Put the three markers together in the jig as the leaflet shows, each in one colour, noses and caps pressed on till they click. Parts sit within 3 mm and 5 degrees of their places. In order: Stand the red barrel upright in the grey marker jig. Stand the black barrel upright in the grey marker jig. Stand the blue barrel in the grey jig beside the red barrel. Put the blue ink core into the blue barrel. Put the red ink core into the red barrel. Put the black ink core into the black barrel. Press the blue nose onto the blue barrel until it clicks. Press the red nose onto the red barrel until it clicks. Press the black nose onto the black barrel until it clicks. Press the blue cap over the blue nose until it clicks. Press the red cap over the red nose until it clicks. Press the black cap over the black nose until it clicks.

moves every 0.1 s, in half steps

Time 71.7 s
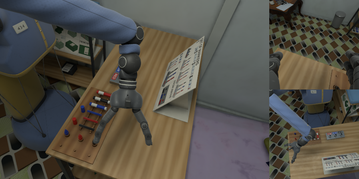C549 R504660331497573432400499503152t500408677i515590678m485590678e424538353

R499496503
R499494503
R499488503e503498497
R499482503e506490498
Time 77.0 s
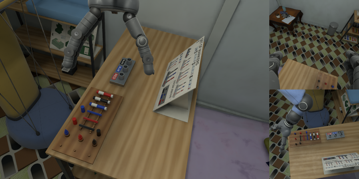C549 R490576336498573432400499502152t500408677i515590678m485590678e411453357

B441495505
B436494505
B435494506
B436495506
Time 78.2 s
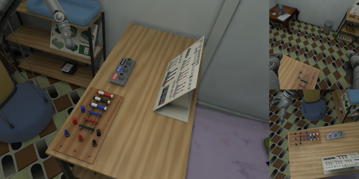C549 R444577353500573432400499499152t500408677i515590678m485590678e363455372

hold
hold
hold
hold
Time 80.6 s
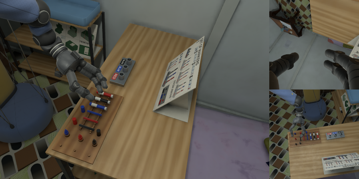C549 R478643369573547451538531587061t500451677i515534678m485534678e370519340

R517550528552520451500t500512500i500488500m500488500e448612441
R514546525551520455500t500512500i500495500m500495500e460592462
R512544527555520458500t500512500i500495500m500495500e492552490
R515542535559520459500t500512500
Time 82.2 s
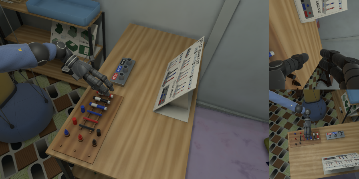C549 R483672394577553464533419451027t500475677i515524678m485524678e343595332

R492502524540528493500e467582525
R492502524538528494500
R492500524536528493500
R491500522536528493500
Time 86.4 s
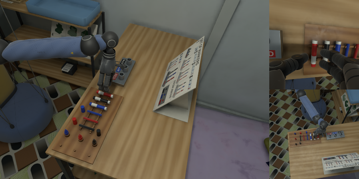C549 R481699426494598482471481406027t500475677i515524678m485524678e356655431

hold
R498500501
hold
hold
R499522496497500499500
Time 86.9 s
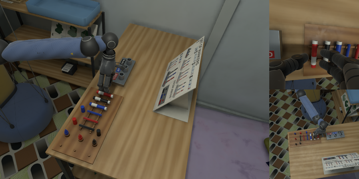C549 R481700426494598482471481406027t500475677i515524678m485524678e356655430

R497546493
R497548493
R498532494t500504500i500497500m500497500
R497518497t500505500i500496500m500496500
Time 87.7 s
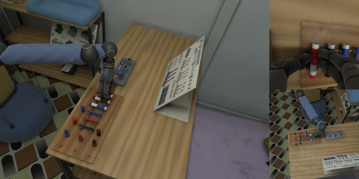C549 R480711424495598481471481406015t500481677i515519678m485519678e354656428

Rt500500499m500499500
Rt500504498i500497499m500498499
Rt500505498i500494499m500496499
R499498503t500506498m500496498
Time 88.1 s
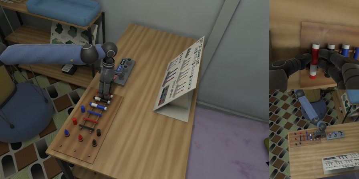C549 R480712424495598481471481406014t500483676i515520678m485519678e354656427

R499492503t500506498m500495498
R499488503
R499478503t500506498i500494498
R499470503t500507498m500495499
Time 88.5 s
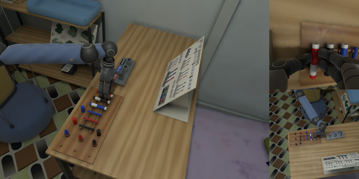C549 R480710424495598481471481406013t500483676i515519678m485518678e354656428

R501462508500500496500
R503460514502496489500t500509497i500493498m500493498
R505464519503492480500
R505470524504490471500t500510496i500491497m500491497
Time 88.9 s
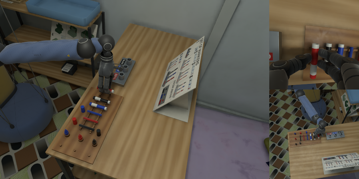C549 R481702426503598483472484405012t500483676i515518678m485518678e351658429

R505474526504488466500
R505478526506486464500
R507480525506486464500
R507482523504486464500e447524477
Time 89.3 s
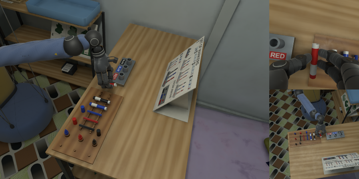C549 R483698432529595488479495402012t500483676i515518678m485518678e338665428

R507482523504486464500e446520465
R506486521506486464500
R504486522505488462500
R504486522503488463500
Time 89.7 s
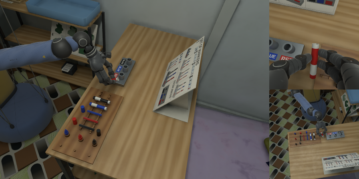C549 R486694436554584494487501401012t500483676i515518678m485518678e326669418

R504486522503486463500
R507486523502486461500e447502434
R506488521502488461500e451498437
R506488521502488461500e454500451
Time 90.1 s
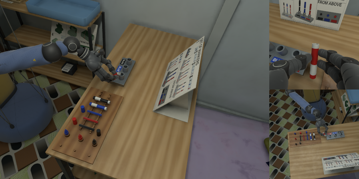C549 R488692441574567501498505400012t500483676i515518678m485518678e316669405

R506488521502488461500e458502467
R507490523502490461500e462504478
R508490522500490461500
R508490522500490461500
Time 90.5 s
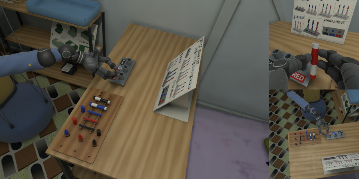C549 R490689446589544509507506400012t500483676i515518678m485518678e308670400

R509490524500492460500
R510490526500492460500
R512490527500492460500
R512492527500492461500e506502515
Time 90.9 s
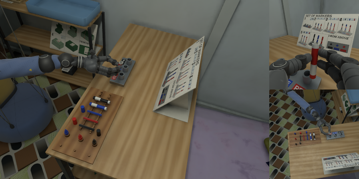C549 R493686451597518515515503401012t500483676i515518678m485518678e304672402

R513494529501494468500e513502517
R512498525499496475500
R507506519501498485500
R504512509500500494500
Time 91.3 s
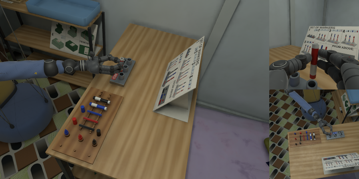C549 R495686456598500518518500402012t500483676i515518678m485518678e307672406

R502508506499500498500
hold
hold
hold
R498512501497500499500
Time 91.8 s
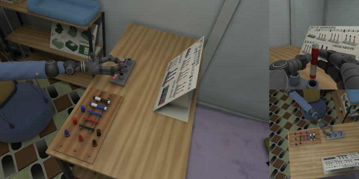C549 R495687457598499518518500402012t500483676i515518678m485518678e307672407

R496524501
R496524501
R499518503
R499518503
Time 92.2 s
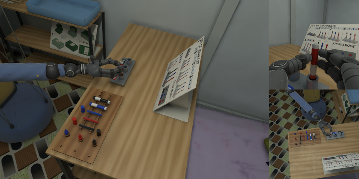C549 R495692456598498518518498402012t500483676i515518678m485518678e307673408

R499522503
R498526501
R498528501
R498522501e509498501
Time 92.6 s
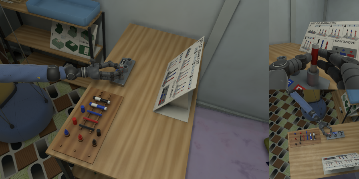C549 R495698457598498519519498402012t500483676i515518678m485518678e308673410

R498518501
R499508503
hold
hold
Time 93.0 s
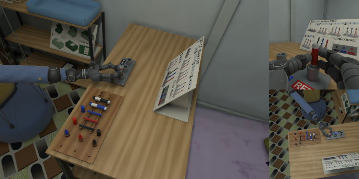C549 R495701456598498518518499402012t500483676i515518678m485517678e308673410

hold
Rt500505498i500496498m500496498
R499500503t500499500i500499500m500499500
Rt500498500i500502500m500502500
Rt500498500i500503500m500503500
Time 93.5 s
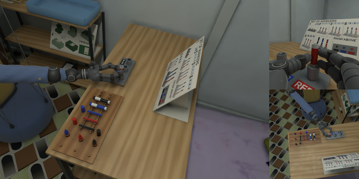C549 R495701457598498518518498402014t500481677i515519678m485518678e308673410

Rt500497500i500504500m500504500
Rt500493500i500506500m500506500
Rt500494500i500503500m500506500
Ri500502500m500503500
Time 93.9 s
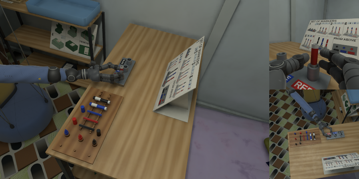C549 R495701457598499518518498402026t500476677i515524678m485524678e308673410

R498494501
R498482501m500499500
R498468501
R497448497498500501500
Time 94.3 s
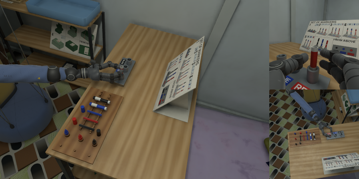C549 R495698456598499518518498402027t500474677i515524678m485524678e308673410

R494434489498502505500e490496474
R489438481497508516500e486496473
R483456472495516527500e485498482
R481474467493518533500e489500493
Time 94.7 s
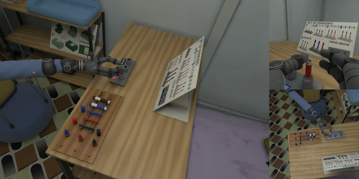C549 R493687452599510512513498401027t500474677i515524678m485524678e304672405

R484486468494518534500e496502501
R485494471496520534500e505502509
R486496473497520533500
R488498473498518535500
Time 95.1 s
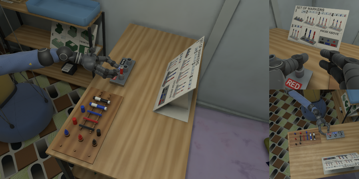C549 R489686444594534499500496400027t500474677i515524678m485524678e304673406

R488500473499518537500
R488502474501518536500
R490502478501516538500
R492502478501516538500
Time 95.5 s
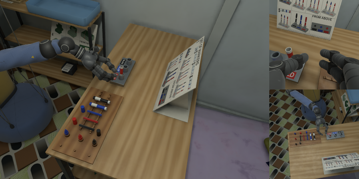C549 R486688438581558488489495401027t500474677i515524678m485524678e311672410

R492504478501516538500e558486512
R493506475504514539500e561484515
R493506475504514539500e562484522
R493504475504512539500e564482527
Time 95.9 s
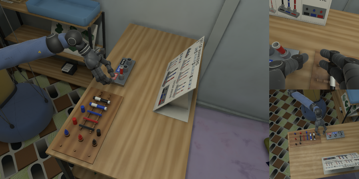C549 R484690432561577483481494402027t500474677i515524678m485524678e322669413

R493506477504512539500e566480527
R495506474502512540500
R493510475502510540500
R491510471502510540500
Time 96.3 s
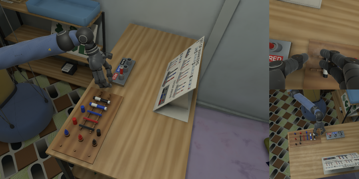C549 R482692426535592481475490404027t500474677i515524678m485524678e335665417

R491510471504512539500
R491512469501512538500
R489516470501510538500
R489518472502508533500
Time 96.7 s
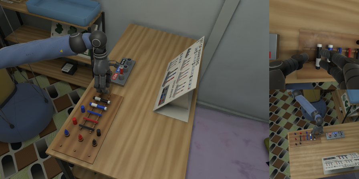C549 R479696419507598481471484406027t500474677i515524678m485524678e347658419

R493516477501506525500
R494516483499502515500
R495516493
R496510500
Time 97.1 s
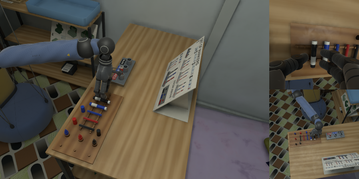C549 R477700415494598482471481406027t500474677i515524678m485524678e352655419

hold
hold
hold
R499522498500502500500
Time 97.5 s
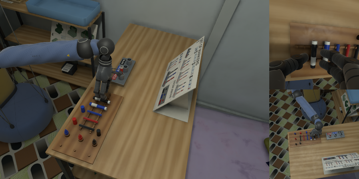C549 R477701415494598482471481406027t500474677i515524678m485524678e352655419

R500542494
R498544494
R497530497499500498500t500505500i500496500m500496500
R497520499
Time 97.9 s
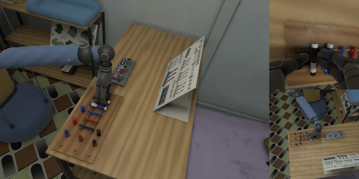C549 R477709414494598482470481406026t500475677i515524678m485524678e351656420

R497512499t500505500i500495500m500495500
R498506501t500505500i500495500m500495500
Rt500505500i500495500m500495500
Rt500505500i500501500m500495500
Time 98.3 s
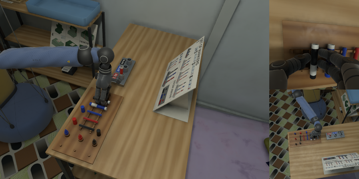C549 R477711413495598482470481406015t500481677i515519678m485518678e351656420

Rt500502499i500498499m500498499
R499500503t500504497i500496498m500496498
Rt500504498
Ri500496499
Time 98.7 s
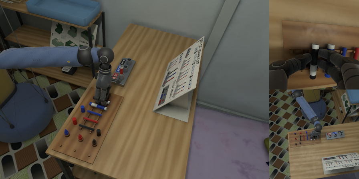C549 R477712413495598482470481406013t500483676i515519678m485518678e351657420

R499494503
R499488503
R499478503
R499468503t500505498i500496499m500496499
